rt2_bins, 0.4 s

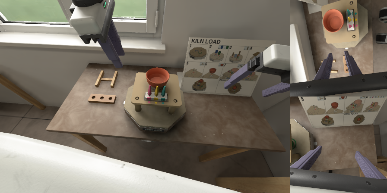R 465 -277 238, 30 -2 -95, -9 -100 0, 112. L 432 168 316, 29 -6 -96, -95 -16 -28, 40. Base. Camera 142 16 523, 59 13 -80, 22 -98 0

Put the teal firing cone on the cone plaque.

1 128 128 128 128 128 128 32 128 128 128 128 128 128 176 128 128 128
